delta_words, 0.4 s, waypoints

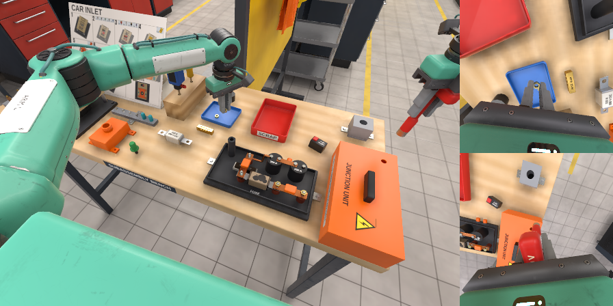R 430 327 395, 0 100 0, 100 0 5, 21. L -17 485 600, 0 100 -1, -81 -1 -59, 12. Base. Camera 543, 0 77 64, 100 0 0

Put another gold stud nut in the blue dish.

R up 1 close 21 L left 1 down 32 close 12 B500500500
